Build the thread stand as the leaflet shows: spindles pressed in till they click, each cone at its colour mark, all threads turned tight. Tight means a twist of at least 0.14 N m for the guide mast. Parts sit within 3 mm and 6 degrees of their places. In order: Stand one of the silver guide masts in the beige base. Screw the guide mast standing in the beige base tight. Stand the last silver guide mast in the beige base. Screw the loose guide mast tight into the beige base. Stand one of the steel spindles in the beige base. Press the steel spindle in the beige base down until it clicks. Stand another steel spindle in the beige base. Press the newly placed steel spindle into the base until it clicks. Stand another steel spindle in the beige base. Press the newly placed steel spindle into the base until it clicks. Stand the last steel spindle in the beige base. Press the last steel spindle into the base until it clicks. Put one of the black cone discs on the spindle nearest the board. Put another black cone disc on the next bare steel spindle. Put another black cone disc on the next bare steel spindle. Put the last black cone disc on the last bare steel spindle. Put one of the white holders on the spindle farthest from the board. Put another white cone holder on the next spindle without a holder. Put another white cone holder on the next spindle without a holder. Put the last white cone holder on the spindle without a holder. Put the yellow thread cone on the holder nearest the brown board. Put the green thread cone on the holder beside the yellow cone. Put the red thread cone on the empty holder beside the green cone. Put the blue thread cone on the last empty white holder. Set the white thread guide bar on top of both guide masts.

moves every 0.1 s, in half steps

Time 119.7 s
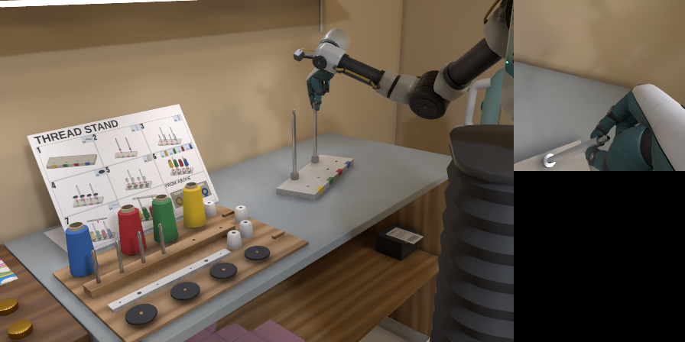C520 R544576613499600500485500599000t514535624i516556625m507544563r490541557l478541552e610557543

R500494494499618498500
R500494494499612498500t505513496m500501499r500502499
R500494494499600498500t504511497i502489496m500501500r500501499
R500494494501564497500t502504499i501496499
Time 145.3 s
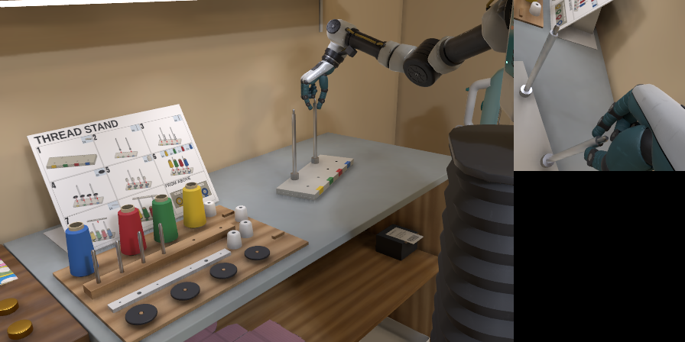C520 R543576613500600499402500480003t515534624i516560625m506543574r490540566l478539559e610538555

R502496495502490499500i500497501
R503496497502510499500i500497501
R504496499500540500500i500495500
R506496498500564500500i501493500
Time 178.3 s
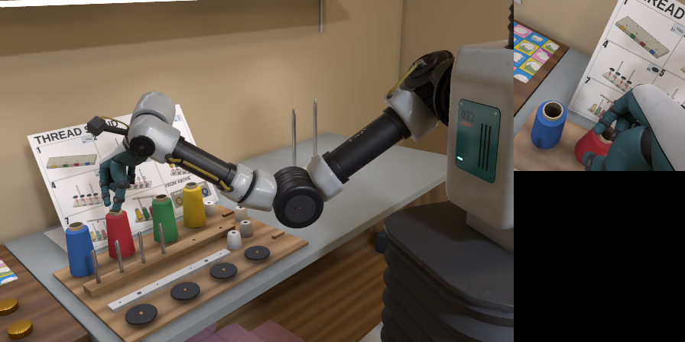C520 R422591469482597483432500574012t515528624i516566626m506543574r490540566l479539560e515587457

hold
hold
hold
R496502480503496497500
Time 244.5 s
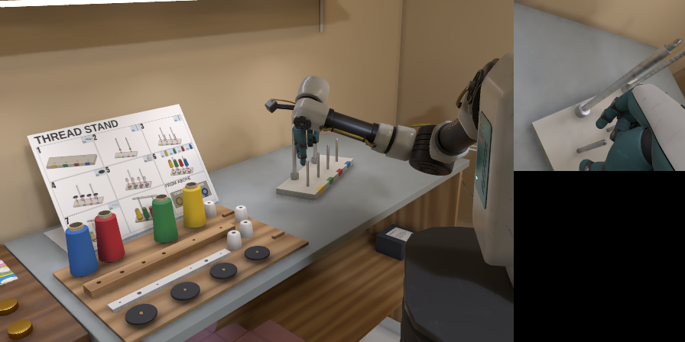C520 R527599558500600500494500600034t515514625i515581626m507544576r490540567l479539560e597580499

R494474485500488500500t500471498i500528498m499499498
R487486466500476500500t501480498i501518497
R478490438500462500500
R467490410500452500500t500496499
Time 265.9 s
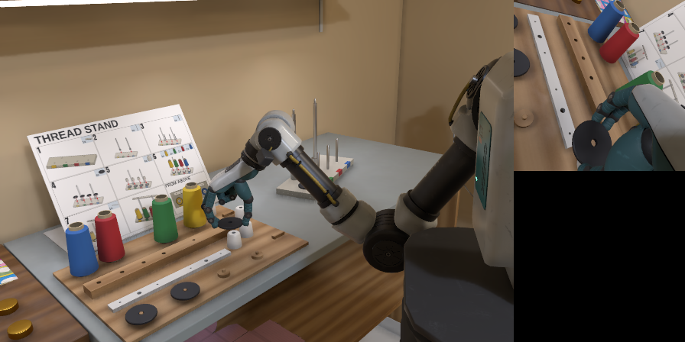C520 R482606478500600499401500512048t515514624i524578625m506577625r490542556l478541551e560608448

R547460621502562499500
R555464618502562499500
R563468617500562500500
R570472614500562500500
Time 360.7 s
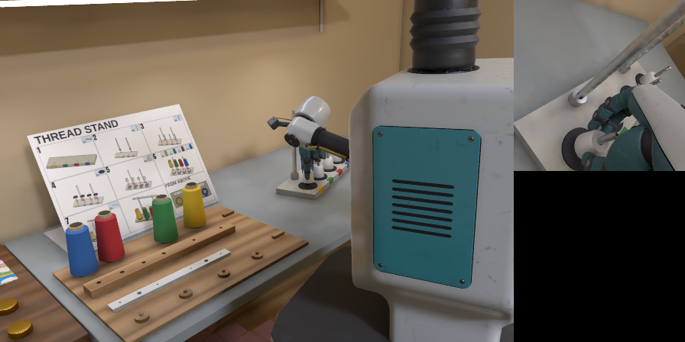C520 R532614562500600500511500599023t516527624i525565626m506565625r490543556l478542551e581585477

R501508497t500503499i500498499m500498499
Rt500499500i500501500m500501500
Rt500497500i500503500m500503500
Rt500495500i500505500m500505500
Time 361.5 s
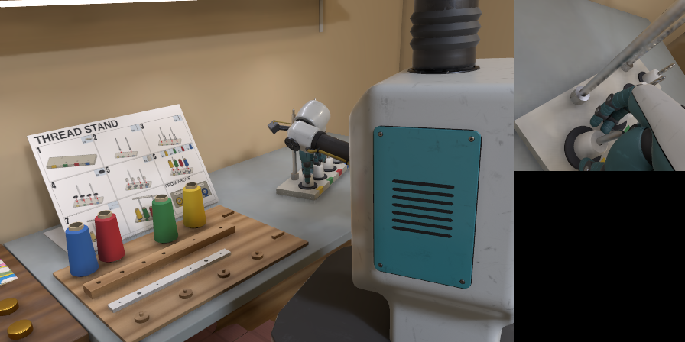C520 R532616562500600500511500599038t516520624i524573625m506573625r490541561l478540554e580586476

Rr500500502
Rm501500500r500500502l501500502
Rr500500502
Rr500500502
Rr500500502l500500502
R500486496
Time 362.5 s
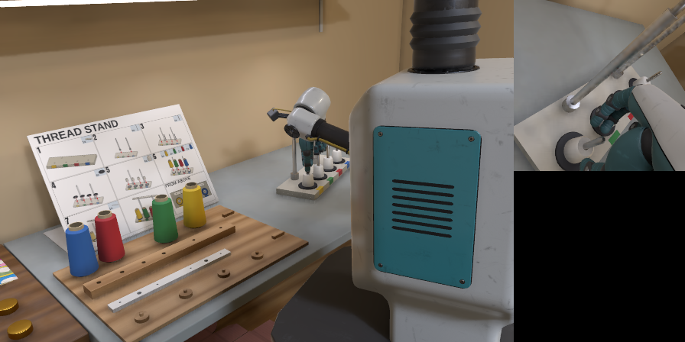C520 R532606562500600500511500599039t515520624i524573625m507573625r490540566l479539560e581582478

R501434497
R496450489i500509500
R492462473
R472468455500498500500
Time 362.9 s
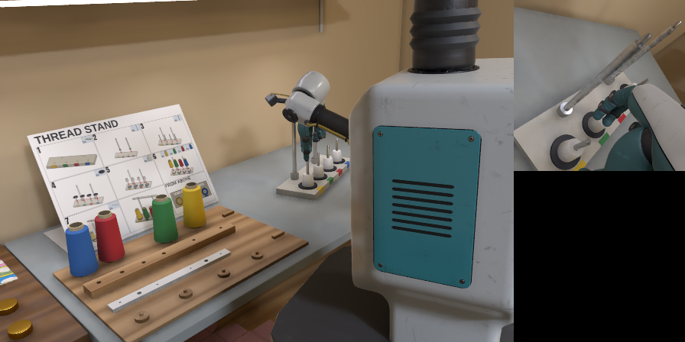C520 R531597559500600500511500599060t515509624i524584626m507584625r490540566l479539560e581579481

R448468439500496500500
R417470425498494501500
R398476420498494501500
R384482423499494498500
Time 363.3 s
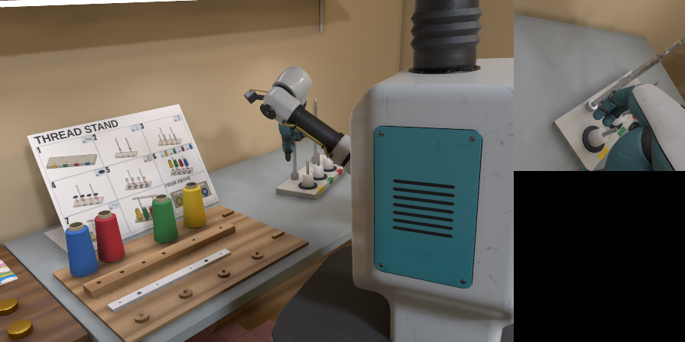C520 R515592545499600500508500600060t515509624i524584626m507584625r490540566l479539560e567587477

R379488427499492498500
R379492427499492498500
R381496426500492500500
R381496426500494500500
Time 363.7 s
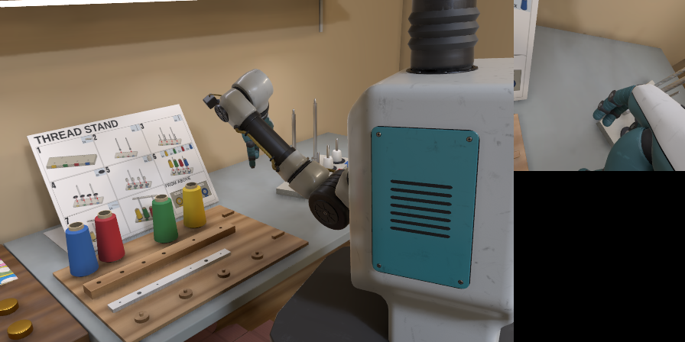C520 R491591532500600500503500600060t515509624i524584626m507584625r490540566l479539560e538592464

R381496426500492500500
R382496428500492500500
R388496434500492500500
R399496445500494500500
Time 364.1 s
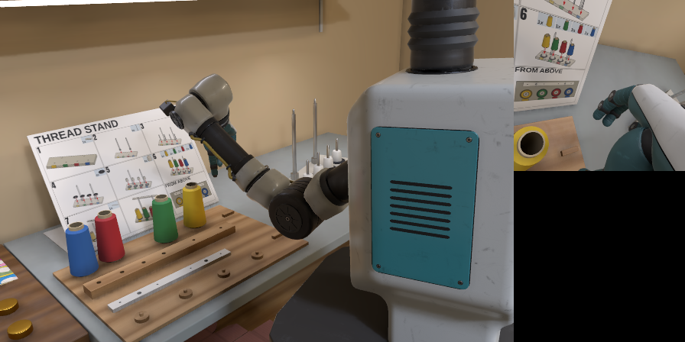C520 R468591518501600500498500600060t515509624i524584626m507584625r490540566l479539560e517590450

R414498456501494502500
R435502470501494502500
R458504480
R477504490
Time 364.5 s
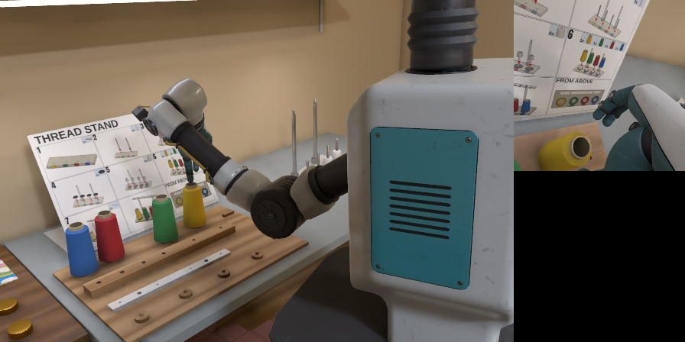C520 R456592513500600500495500600060t515509624i524584626m507584625r490540566l479539560e509586444

hold
hold
R501496497500498500500
hold
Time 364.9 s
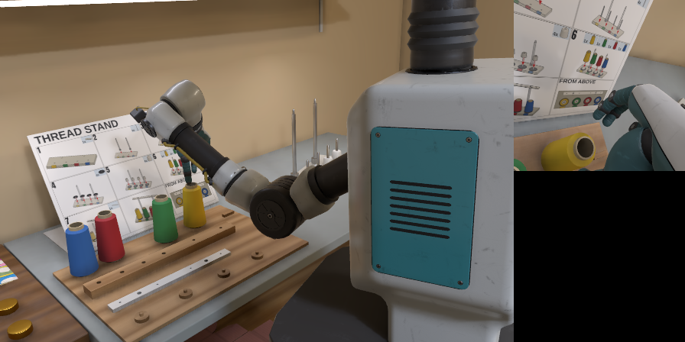C520 R455592513500600500494500600060t515509624i524584626m507584625r490540566l479539560e508585443

hold
R503510497
R502528495
R502546495
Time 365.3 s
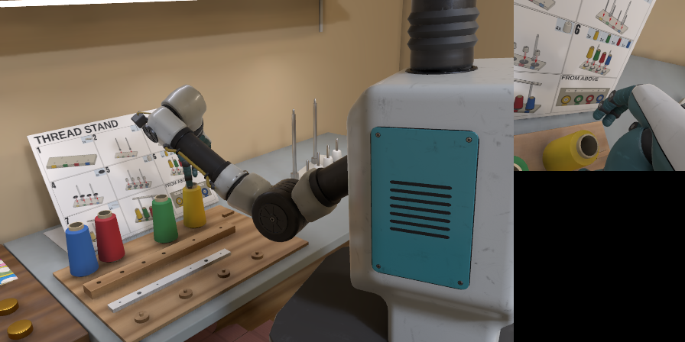C520 R456596513500600500494500600060t515509624i524584626m507584625r490540566l479539560e509587443

R500548496t500502500
R501540497t500507500i500498500m500497500l500500499
R501528497t500503500i500497500l501500500
R501512497t500507500m500497500l500500499
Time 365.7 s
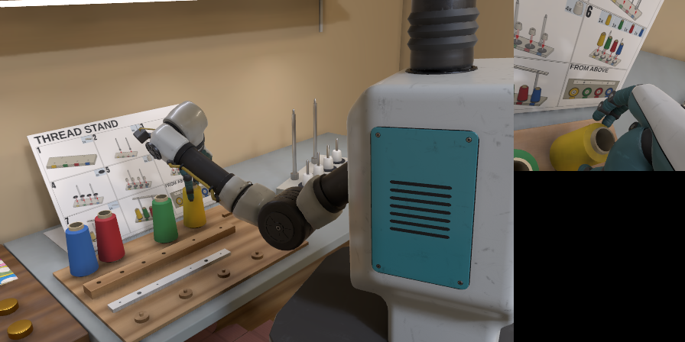C520 R456604513500600500494500600053t515513624i524582626m507582625r490540566l479539559e512590441

Rt500499500m500499500l500499500
hold
Rt500504500i500495500m500495500
Rt500504500
Rt500504500i500495500m500495500l500501500
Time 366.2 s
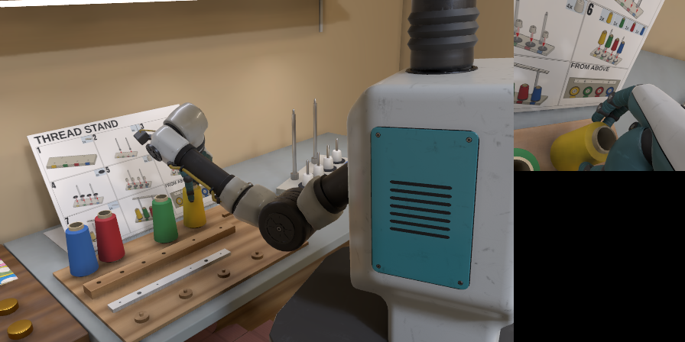C520 R456604513500600500494500600046t515517624i524578626m507577625r490540566l478538559e512591441

Rt500503500i500495500m500495500
Rt500503500i500494500m500495500
Rt500499500i500494500m499500500
Rt500503500i500498500m500498500
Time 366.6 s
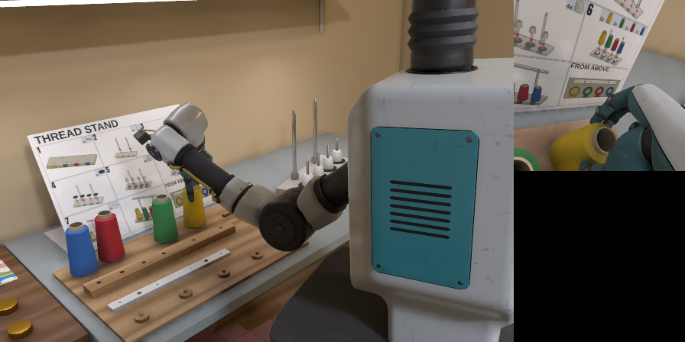C520 R456604513500600500494500600041t515517624i524573626m507574626r490540566l478539559e512591441

Rt501511499i499497499m500496499r500501499l501500499
Rt501518497i499494498m500492498r500500497l501500497
Rt501516497
Rt501516497i499491498m500491497r500500497l501500497
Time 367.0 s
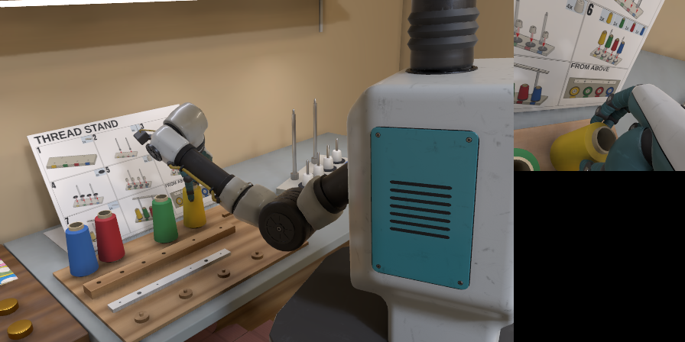C520 R456604513500600500494500600039t515519624i524573625m506574626r491540563l479539557e512591441

Rr500500497l500500498
Rt501516497l500500498
Rt501517497r500500497l500500498
Rl500501498
Rr499501497l500501498
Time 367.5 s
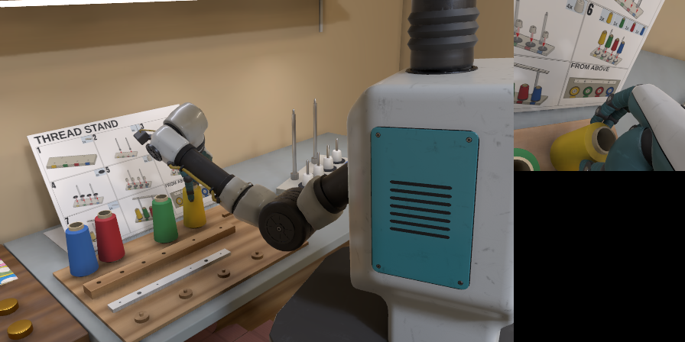C520 R456604513500600500494500600039t515519624i524572625m507573625r491540559l479540554e512591441

R502492499t501518496m499491497l500501498
R504484500
R517474506r500501499l500501499
R535468519
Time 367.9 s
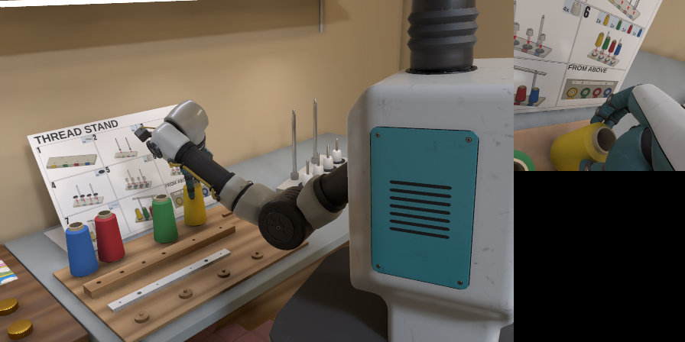C520 R457602513500600500494500600038t515519624i524573625m506573625r490541557l478541552e512590442

R560464533
R581460548r500502499
R597454557
R606450564
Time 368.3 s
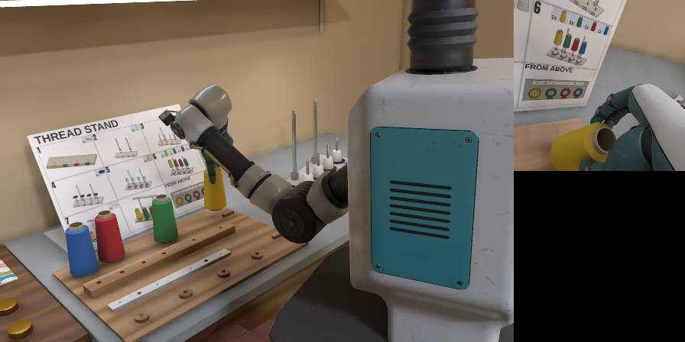C520 R471595522500600500494500600038t515519624i524573625m506573625r490543556l478542551e520592452

R609450565
R610450569
R610450567
R612450568
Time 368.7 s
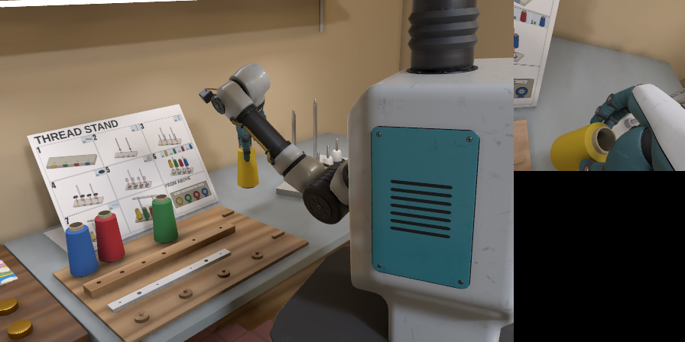C520 R492587536500600500494500600038t515519624i523573625m506573625r490543556l478542551e537589468

R610452569
R610454569
R608460568
R605466566
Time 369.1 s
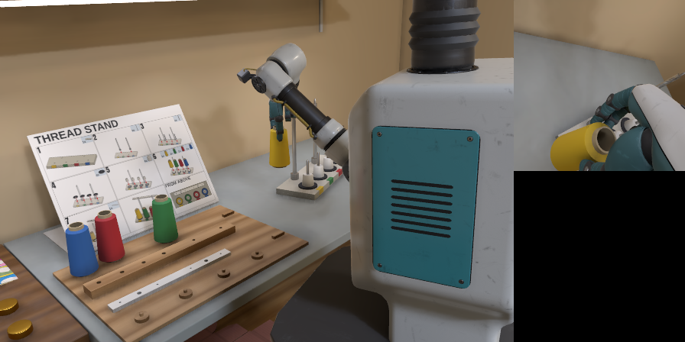C520 R514579550500600500494501600038t515519624i523573625m506573625r490543556l478542551e560580481

R593476558
R578486547
R555498532
R533506519t500518496m500491498
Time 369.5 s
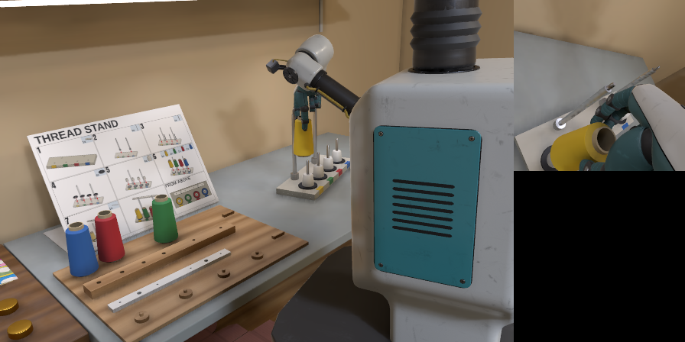C520 R530577561500600499494501600038t515519624i523573625m506573625r490543556l478542551e579570486

R516508509
hold
hold
hold
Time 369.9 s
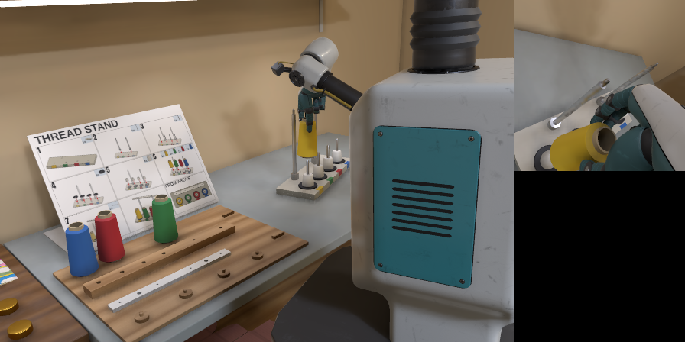C520 R532578562500600500494500600038t515519624i524573625m506573626r490543556l478542551e583568486

R501510497
R501526497
R501548497
R501560497
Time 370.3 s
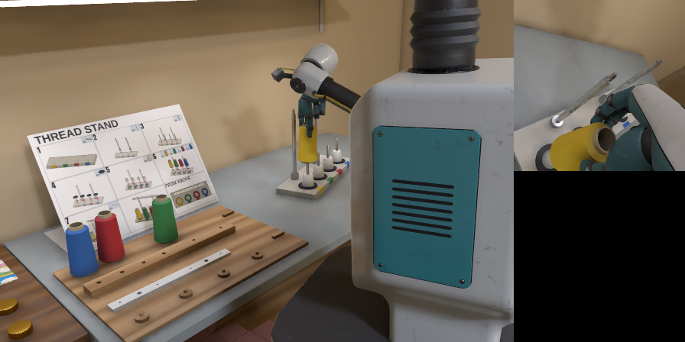C520 R532582562500600500494500600038t515519624i524573625m506573626r490543556l478542551e585569485

R500564496
R500554496
R499542498
R499534498
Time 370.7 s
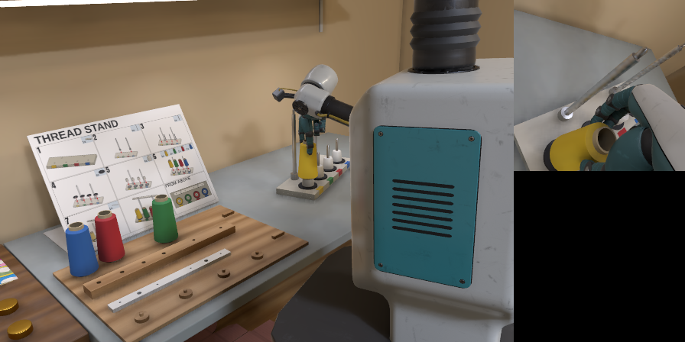C520 R532594562500600500494500600038t515519624i524573625m506573626r490543556l478542551e588573482

R499524498
R500516496
R501506497
R500500496t500513497i500493499m500493498
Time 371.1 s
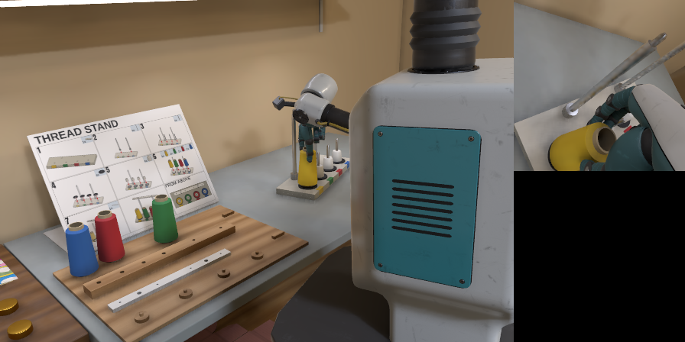C520 R532600562500600500494500600038t515519624i524573625m506573626r490543556l478542551e588575481

Rt500505500i500498500m500497500
Rt500499500i500501500m500501500
R501496497t500497500i499503500m500503500
Rt500496500i500505500m500505500
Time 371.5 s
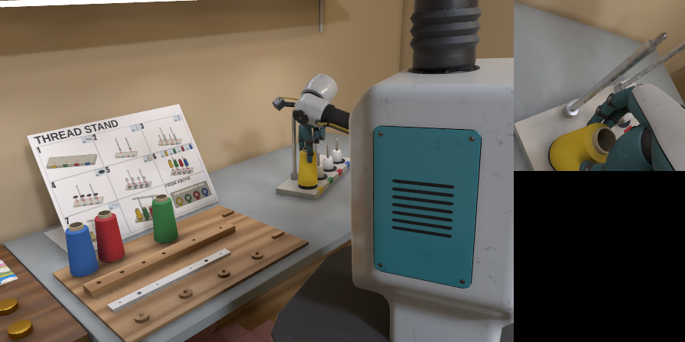C520 R532600562500600500494500600043t514517624i524574625m506575626r490543556l478542551e588575481

Rt500494500i500507500m500507500r500498504l500499501
Rt501496500r500499504l501498505
Rr500498507l500499504
Rl500499503
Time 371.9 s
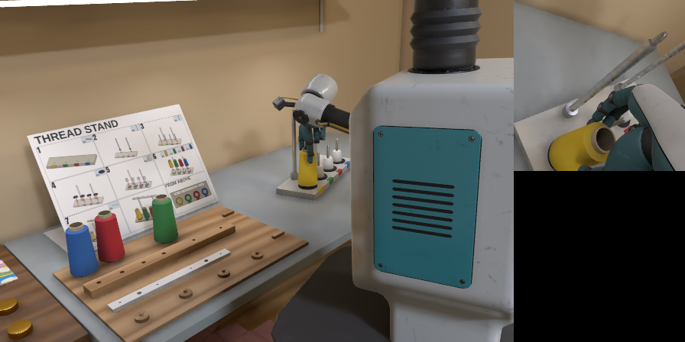C520 R532600562500600500494500600054t515512624i524581625m506582626r490541561l479540555e588575481

Rr500500503l500500502
Rm500499500r500500502
Rr500500502l500500502
hold
Rr500500501l500500502
Rl501500501
hold
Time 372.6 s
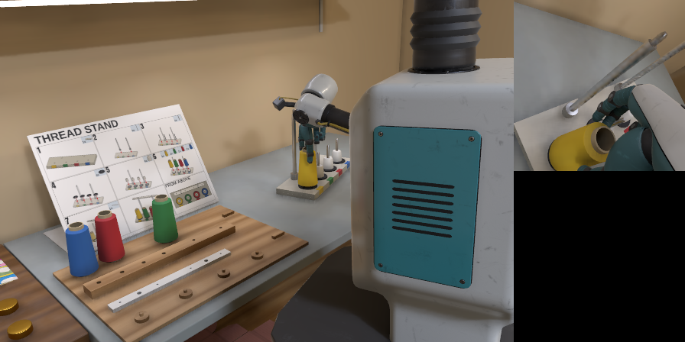C520 R532600562500600500494500600054t515512624i524581625m506581626r490540566l479540559e588575481

R499488498l501499501
R499472498
R501456497
R500448496
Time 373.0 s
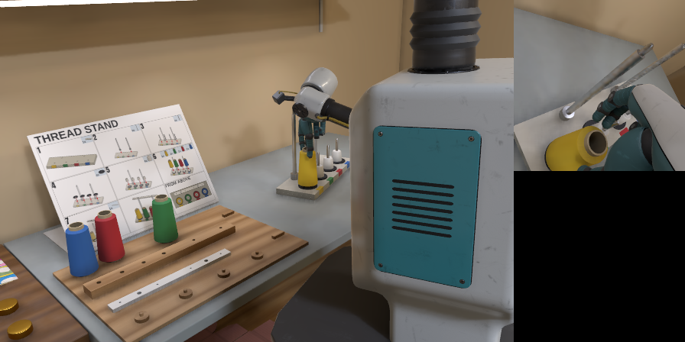C520 R532595562500600500494500600054t515512624i524581625m506581626r490540566l479539560e588573482

R500454494t500497500i500503500m500503499
R496466489500496500500
R485476473500490500500m500503500
R469478454500486500500
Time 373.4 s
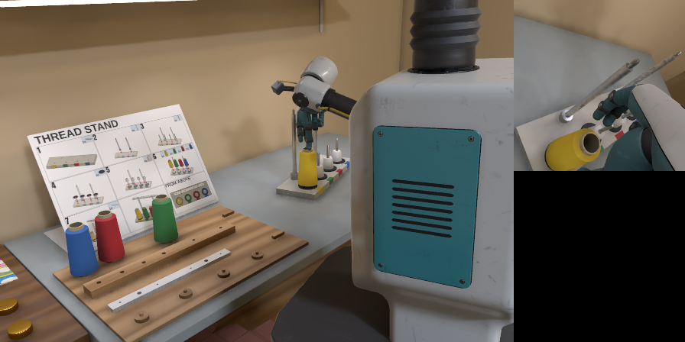C520 R530589559500600500490500599060t515509624i524584625m506584625r490540566l479539560e589570483

R445478436500482500500
R418482422500476500500
R396488416500472500500
R386494418500470500500
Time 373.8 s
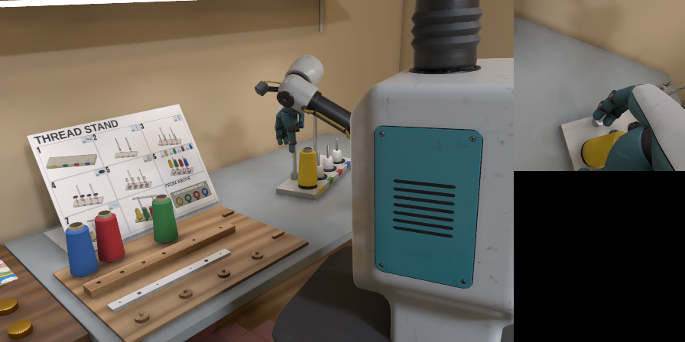C520 R514586544500600500474500596060t515509624i524584625m506585626r490540566l479539560e580578481

R382498422500470500500
R382502422500468500500
R382502422498468501500
R382504422500468500500
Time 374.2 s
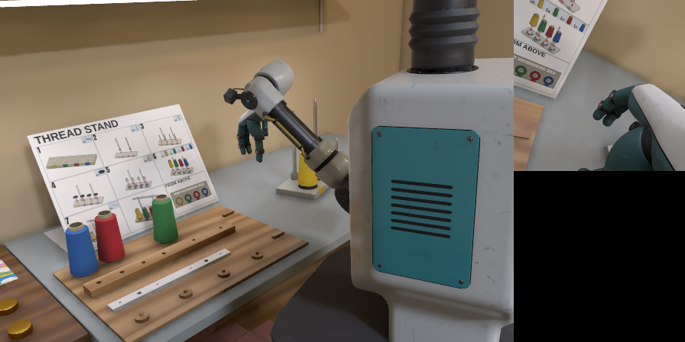C520 R491587530500600500454500589060t515509624i524584625m506585626r490540566l479539560e552591471

R382502422500470500500
R385502418500472500500
R384500416500472500500
R388502415500472500500
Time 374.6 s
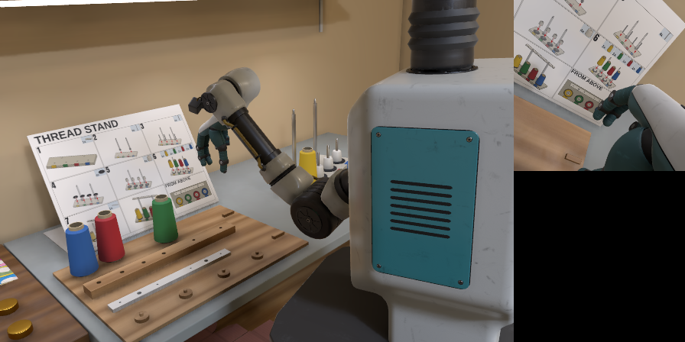C520 R471588516500600500439500580060t515509624i524584625m506585626r490540566l479539560e528593457

R388502417500472500500
R394504421500474500500
R407506431501476502500
R422508442501478502500
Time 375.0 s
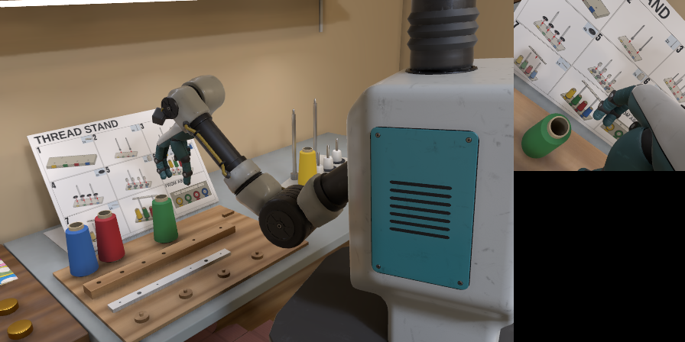C520 R448590500500600500425500566060t515509624i524584625m506585626r490540566l479539560e512590443

R444510460501484502500
R464510473500488500500
R481508484500492500500
R493502492
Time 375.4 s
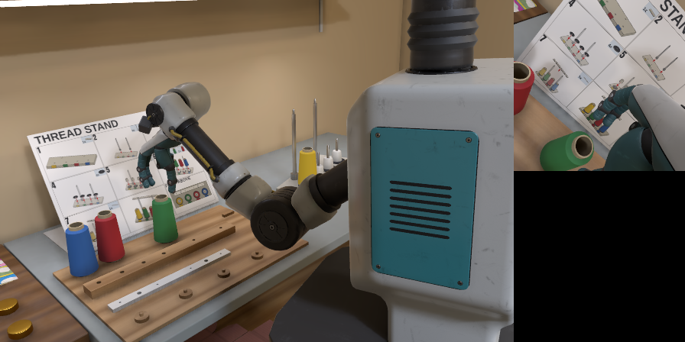C520 R441592495500600500420500560060t515509624i524584625m506585626r490540566l479539560e508589438

hold
hold
hold
R501512497
R501528497
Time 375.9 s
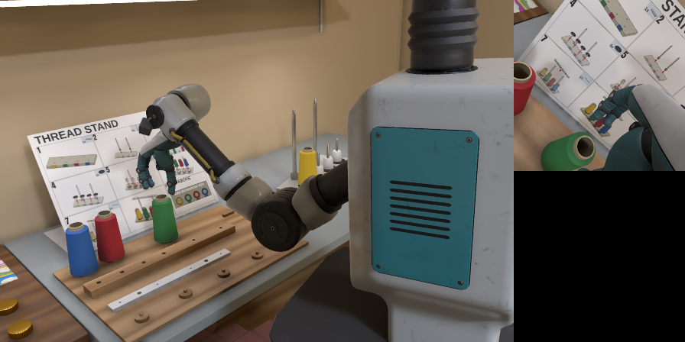C520 R441594495500600500420500560060t515509624i524584625m506585626r490540566l479539560e509589438

R503546497
R501548497t500501500
R501542497t500506500i500497500m500497500l500500499
R501528497t500503500l500501500
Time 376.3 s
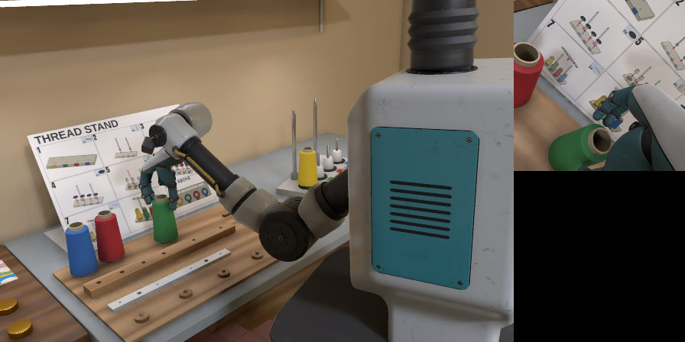C520 R441603495500600500420500560055t515512624i524582625m506583626r490540566l479539559e512593436

R501512497t500506500i500497500m500497500l500500499
Rt500499500i500499500l500500501
Rt500499500
Rt500504500i500495500m500495500
Rt500504500
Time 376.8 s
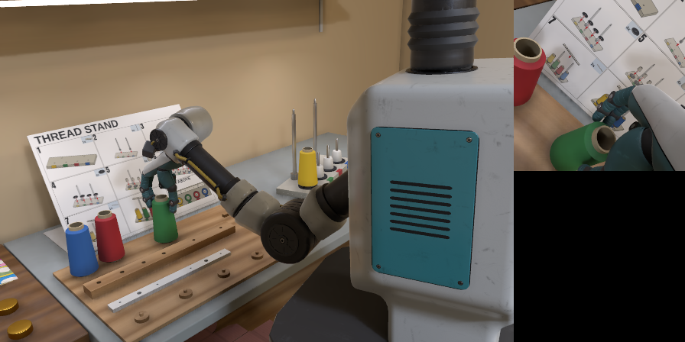C520 R441604495500600500420500560051t515514624i524580625m506580626r490540566l479539560e513594436

Rt500505500i500495500m500495500
Rt500504500i500495500m500495500l500500499
Rt500504500i500495500m500494500
Rt500499500i500499500m500494500
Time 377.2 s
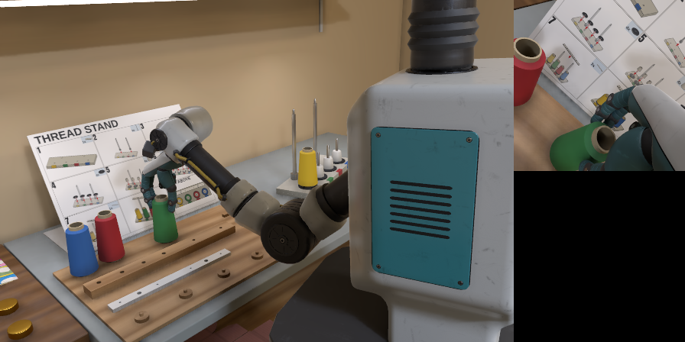C520 R441604495500600500420500560041t515518625i524574626m506574626r490540566l479539560e513594436

Rt500504499i500498499m500498499
Rt501512498i499495499m500497498r500500498l500500498
Rt501518497i499493499m500495498r500500497l501500497
Ri499492499m500493498
Rr500500497l501501497
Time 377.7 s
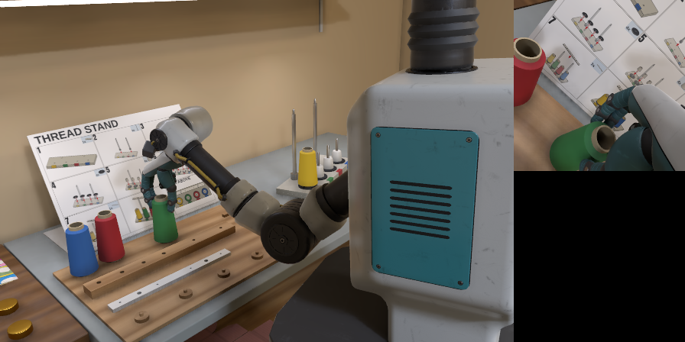C520 R441604495500600500420500560039t515519624i524574625m506573625r490540563l479539557e513594436

Rr500500497
Rt501516497i499491498l500500498
Rr500500497l500500498
Rl500500498
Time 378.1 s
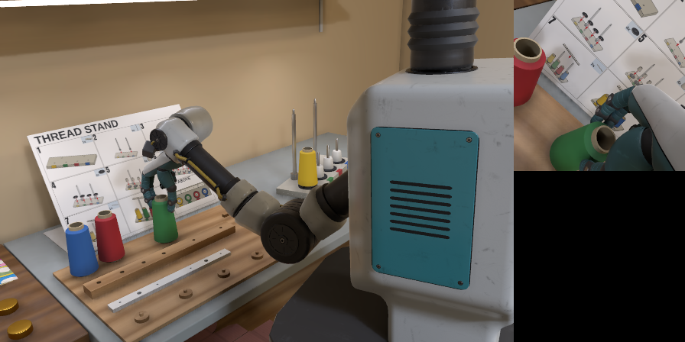C520 R441604495500600500420500560039t515519624i524573625m506573625r491540559l479540554e513594436

hold
R501492497t501517497r499501498l500501498
R504482499
R518472508
R538468520m500492498r500501499l500501499
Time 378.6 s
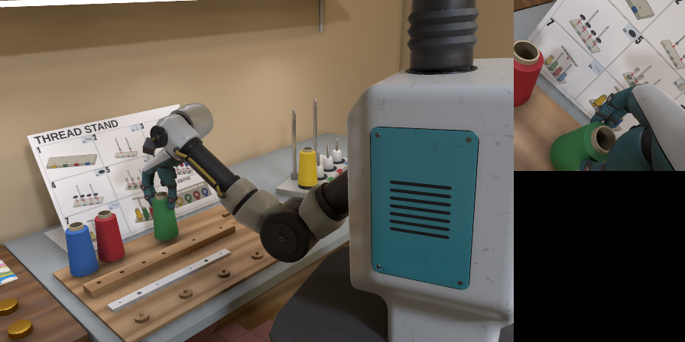C520 R442602496500600500420500560039t515519624i524573625m506573625r490541557l478541551e513594437

R564464537
R584460551
R600454564r500502499
R605450571
